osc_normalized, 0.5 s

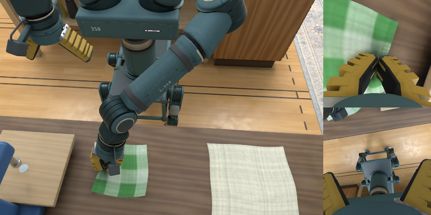R 532 -65 277, 0 0 -100, 0 -100 0, 87. L 689 12 22, 31 -29 -91, 5 -94 33, 0. Camera 909 204 671, -54 -7 -84, -8 100 -3

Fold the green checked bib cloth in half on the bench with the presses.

[0.000, 0.001, 0.000, 0.000, 0.000, 0.000, -1.00, -0.003, 0.060, 0.027, -0.549, -0.028, -0.009, 1.00]
